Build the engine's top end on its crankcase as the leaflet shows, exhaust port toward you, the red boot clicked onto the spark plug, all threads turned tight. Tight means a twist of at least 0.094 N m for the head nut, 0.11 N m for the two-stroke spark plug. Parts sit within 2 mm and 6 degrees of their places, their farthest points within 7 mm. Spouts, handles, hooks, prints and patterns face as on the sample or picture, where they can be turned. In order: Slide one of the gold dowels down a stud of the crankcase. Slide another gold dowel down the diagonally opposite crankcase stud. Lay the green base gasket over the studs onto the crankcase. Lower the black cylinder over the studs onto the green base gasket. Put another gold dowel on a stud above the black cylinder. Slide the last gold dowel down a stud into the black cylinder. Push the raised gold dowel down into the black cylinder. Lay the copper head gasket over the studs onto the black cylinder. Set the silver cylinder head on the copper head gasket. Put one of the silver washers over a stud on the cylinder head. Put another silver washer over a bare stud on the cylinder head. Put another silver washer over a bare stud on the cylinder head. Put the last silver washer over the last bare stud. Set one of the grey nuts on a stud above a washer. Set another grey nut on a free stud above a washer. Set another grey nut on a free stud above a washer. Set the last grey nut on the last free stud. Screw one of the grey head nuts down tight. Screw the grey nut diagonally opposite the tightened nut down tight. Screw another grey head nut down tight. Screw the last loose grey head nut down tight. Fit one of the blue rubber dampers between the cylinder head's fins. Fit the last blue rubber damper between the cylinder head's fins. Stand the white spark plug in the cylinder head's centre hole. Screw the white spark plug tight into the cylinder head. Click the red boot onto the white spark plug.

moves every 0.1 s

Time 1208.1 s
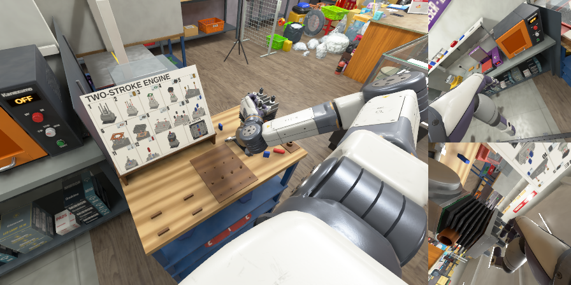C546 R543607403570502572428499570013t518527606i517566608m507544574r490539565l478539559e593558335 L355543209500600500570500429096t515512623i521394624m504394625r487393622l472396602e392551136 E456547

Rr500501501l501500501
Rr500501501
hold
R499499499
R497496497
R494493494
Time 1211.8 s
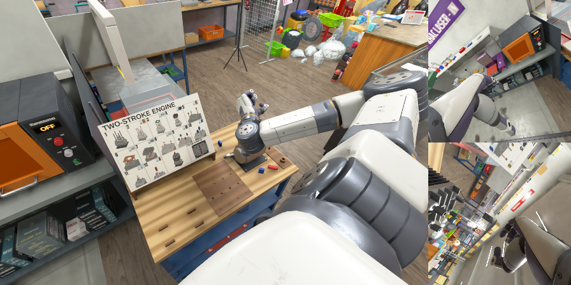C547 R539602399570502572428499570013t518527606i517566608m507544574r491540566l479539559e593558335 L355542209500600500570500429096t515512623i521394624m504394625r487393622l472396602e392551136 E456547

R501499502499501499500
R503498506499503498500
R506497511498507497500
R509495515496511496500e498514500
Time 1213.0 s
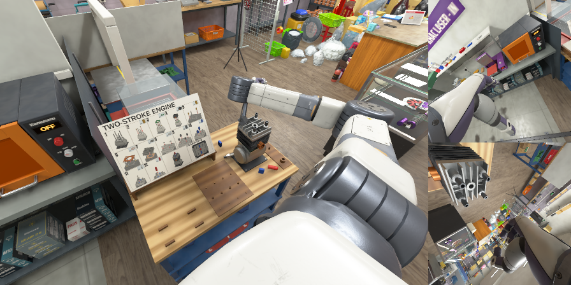C547 R555603412594518528467546582013t518527606i517566608m507544574r491540566l479539559e585578337 L355542209500600500570500429096t515512623i521394624m504394625r487393622l472396602e392551136 E456547

R511526498456500518500e482530500
R505531493457493524500e481530498
R497533490460487530500e481530497
R490532488465482535500e480528497
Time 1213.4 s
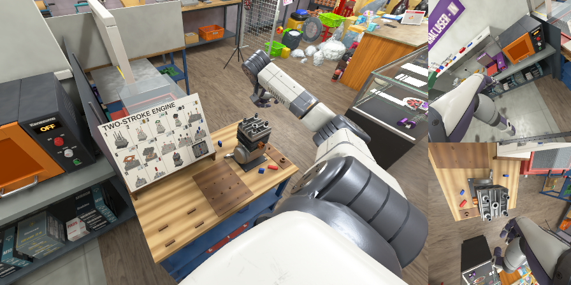C547 R558617409582557507445574539013t518527606i517566608m507544574r491540566l479539559e578589336 L355543209500600500570500429096t515512623i521394624m504394625r487393622l472396602e392551136 E456547

R485529488471479538500e481525497
R481526488478478539500e481523496
R479521488484479539500e482520496
R479517489490482536500e484518496
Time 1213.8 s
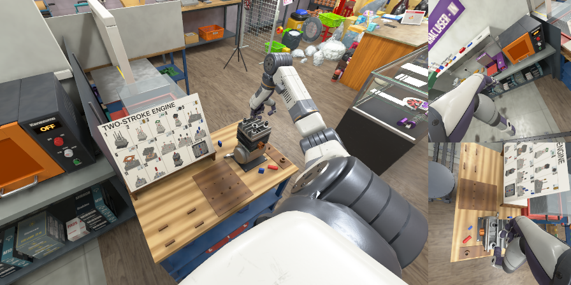C547 R551627405548588501412548502013t518527606i517566608m507544574r491540566l479539559e571598335 L355542209500600500570500429096t515512623i521394624m504394625r487393622l472396602e392551136 E456547

R481512491494485532500e486515496
R484509493498488527500e489512497
R487506495499491521500e491508497
R492504497500495513500
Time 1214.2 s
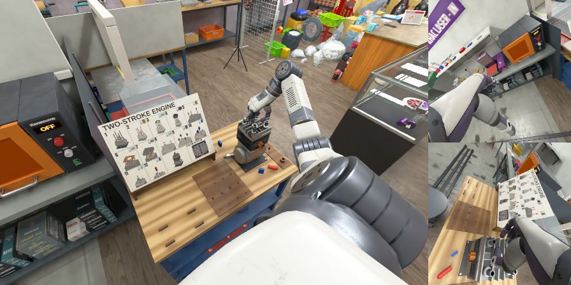C547 R543632402508600500402508481013t518527606i517566608m507544574r491540566l479539559e566603333 L355542209500600500570500429096t515512623i521394624m504394625r487393622l472396602e392551136 E456547

R496501499500498506500
R499500500
hold
hold
R500502500500497500500t499501500i500499500 L500504500
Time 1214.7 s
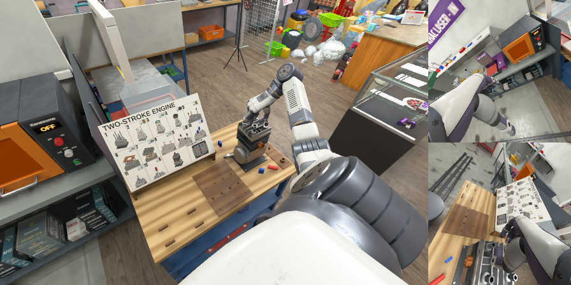C546 R541633401500600500402500478013t518527606i517566608m507544574r491540566l479539559e566604333 L355543209500600500570500429096t515512623i521394624m504394625r487393622l472396602e392551136 E456547

R500504500500494500500t500504499i501497499m500500499r500500499l500500499e504495502 L500510500501500499500
R500507500500490500500t500502500i500498500m499500500r499500500l500500501e508490505 L500520500502500498500
R500509500500487500500t500500501i500501500m500500501l500500501e509487506 L499529500503500496500
R500510499500487500500t500499501i500501501m500500501r500500501e505488506 L499540499504500495500
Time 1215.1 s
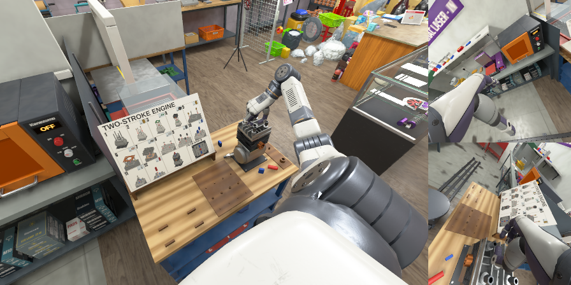C547 R541635401500600500406500467010t517529606i518565608m506544574r490540565l479539560e568601335 L355549209502600502570500429096t515512623i521394624m504394625r487393622l472396602e393557136 E456547

R500511499500490500500i500501500e503491505 L499547500505500495500
R500514499500494500500e504494502 L499547500506500495500
R500516500e505496500 L499543500505499495500
R500514500e504498499 L500534499504499496500
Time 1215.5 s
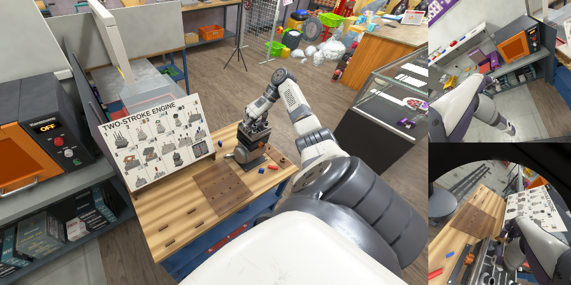C546 R541640401500600500409500458011t517529607i518566608m506544574r490540566l479539560e569598336 L355566210509599509570500429096t515512623i521394624m504394625r487393622l472396602e397574135 E456547

R501511500 L500527500503500497500
L500519500
L500512500501500499500
L500506500
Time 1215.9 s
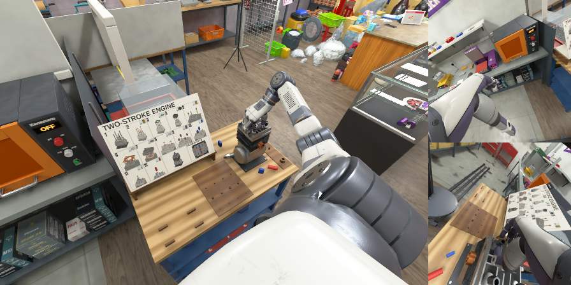C547 R541643401500600500409500458011t517528607i518566608m506544574r490540566l479539560e570598336 L355575210512599512570500429096t515512623i521394624m504394625r487393622l472396602e400581135 E456547

hold
L500500500
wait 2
R500500500500501499500t500505500i500495500
hold
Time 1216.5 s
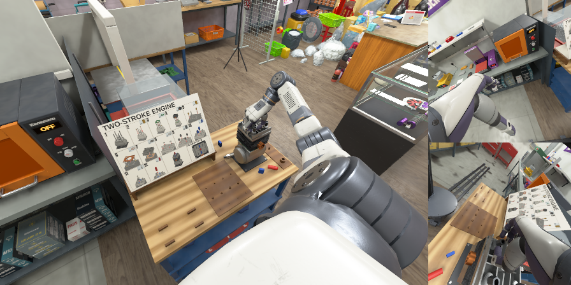C547 R541643401500600500409500458010t517529607i518565608m506544574r490540566l479539560e570598336 L355575210512598512570500429096t515512623i521394624m504394625r487393622l472396602e401582135 E456547

R500500500500502500500i500495500
R500500501500504501500t500499500i501495500
R500500501500514500500t500497499i501495500
R500500500500526500500i500497500
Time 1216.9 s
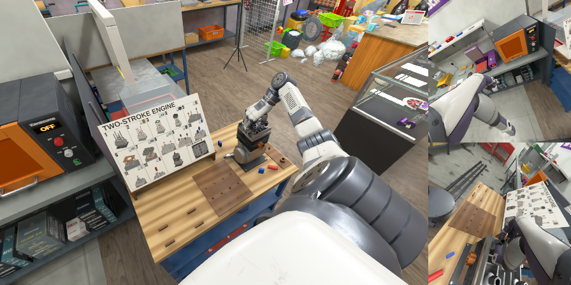C547 R541643401500600500406500465005t517531607i518559608m506544574r490540566l479539560e571599334 L355575210512598512570500429096t515512623i521394624m504394625r487393622l472396602e401582135 E456547

R501501500500540500500t501512494i502490493m500500498r500500499l500500498
R502500500501550500500t503524487i505480485m500500497r500500497l500500497
R502500500501556500500t505531479i507475477m500500497e509534456
R502500499500557500500m500500497r500500497l501500497
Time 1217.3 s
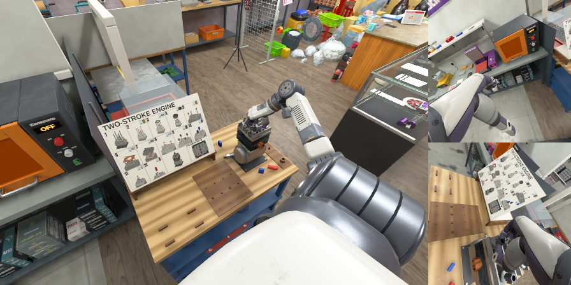C546 R541643401501600500403501525002t518534606i518557608m506544572r490540564l479539557e576610320 L355575210512598512570500429096t515512623i521394624m504394625r487393622l472396602e400582135 E456547

R501500499500557501500t504531477i507472475m500500497r500500497
R500500499500557500500t504530477i508471474m500500497r500500497l501501498e486531465
R500501499500558500500m500500497r500500497l500501498
R500501500500557500500
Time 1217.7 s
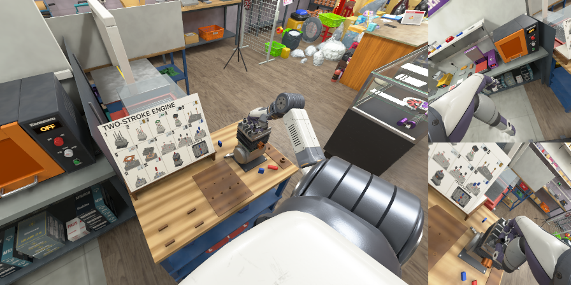C546 R542643401500600500446500584001t518536606i518559608m506544568r491540560l479540555e572621307 L355575210512598512570500429096t515512623i521394624m504394625r487393622l472396602e400582135 E456547

R499501500500557500500i508470473m500500497r500501497l500500498e461523487
R499501500500557500500
R499501500500557500500m500500497l500501498
R499501500499557500500
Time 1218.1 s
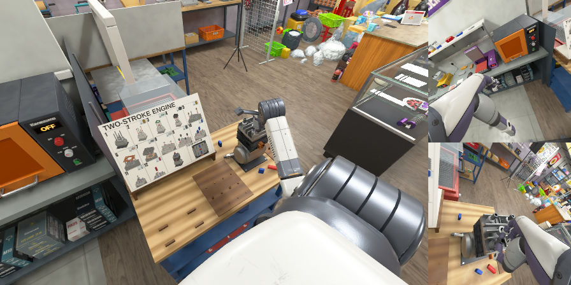C546 R542643401500600501518499598001t518536606i518559608m506544565r491541558l479540552e557629303 L355575210512598512570500429096t515512623i521394624m504394625r487393622l472396602e401582135 E456547

R499501500499558500500t504528477m500501498r499501499
R499501500499558500500
R500501500499558499500
R500500500499558499500r500501499l500501499
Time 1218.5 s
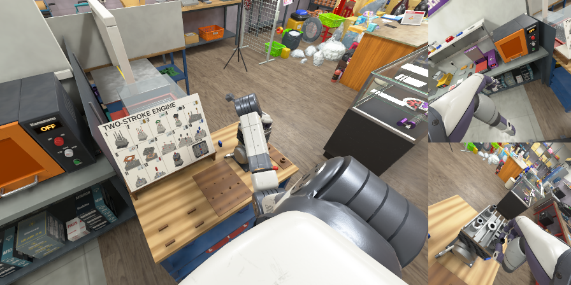C546 R542643400500600501581500559001t518536606i518559608m506545563r490541557l478541552e537629310 L355575210512598512570500429096t515512623i521394624m504394625r487393622l472396602e401582135 E456547

R500500501499558500500e439476533
R500500500499557500500e440469535
R499500500499549500500
R500500500499539500500e473471528
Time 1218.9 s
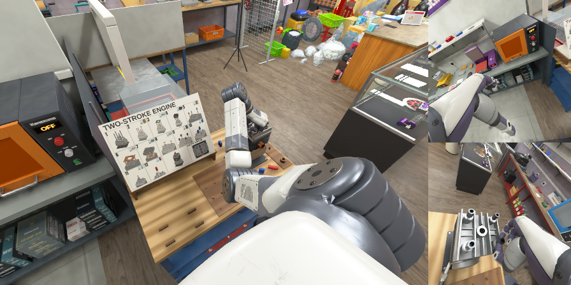C547 R542643400500600501600500491001t518536606i518559608m506545563r490542556l478542551e517619322 L355575210512598512571500429096t515512623i521394624m504394625r487393622l472396602e401582135 E456547

R500500500499523500500
R501500500499510500500
hold
hold
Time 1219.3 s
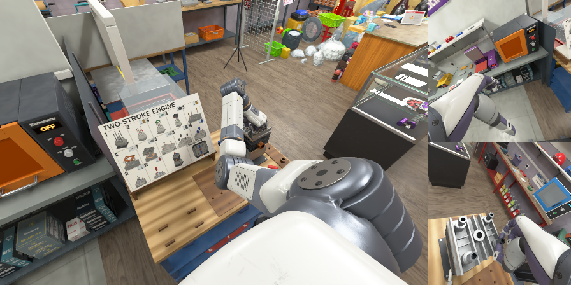C547 R542643400501600500595499470001t518536606i518559608m506545563r490542556l478542551e513614326 L355575210512598512570500429096t515512623i521394624m504394625r487393622l472396602e401582135 E456547

R501500500500500500500
hold
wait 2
Rt504525481i507473478r500501500
R501500500499496501500t501512493i502487492
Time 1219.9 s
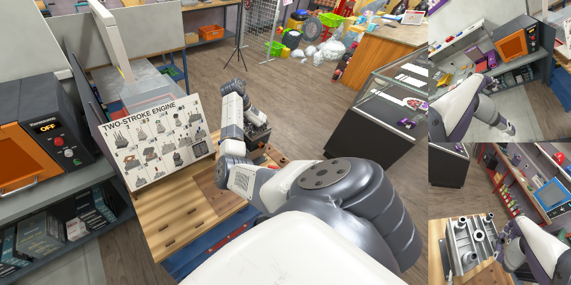C547 R542643400501600501595499470001t518536606i518559608m506545563r490542556l478542551e513614326 L355575210512598512570500429096t515512623i521394624m504394625r487393622l472396602e401582135 E456547

R501500500499485501500t500499500i500501500r500499500
R501500500500472501500t500498500i500503500r500499500
R502500500500458500500t500495501i500506500
R502500500500449500500t500494500i500506500m500499504r500500503l500498503
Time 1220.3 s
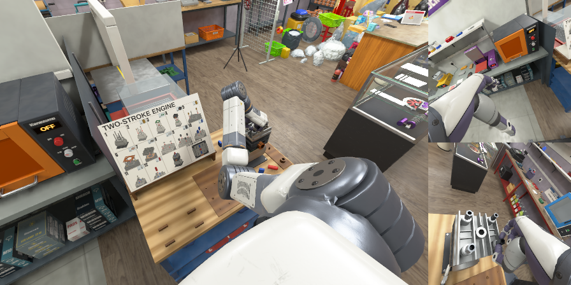C547 R542643400500600501600500500006t518532607i518562608m506545563r490542556l478542551e516620320 L355575210512598512570500429096t515512623i521394624m504394625r487393622l472396602e401582135 E456547

R500500500499443500500i499503500m500498507r500499504l500499503
R500500501500441500500t499497499m500498507r500499507l501498506e542525467
R499499502500441500500t499500500m500500506l500499503e552520472
R500500502500441500500t500501500m500501505r500500504l500500503e560513477
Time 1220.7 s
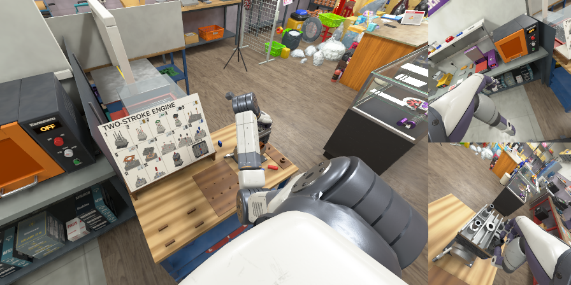C546 R542643400500600500574500567011t517528606i517565608m506543571r490541563l478540556e530630308 L355575210512598512570500429096t515512623i521394624m504394625r487393622l472396602e401582135 E456547

R499500502500441500500t500502500l500500502e562505483
R499500501500441500500r500500502
R498499501500441501500
R498499501500442501500l500500501
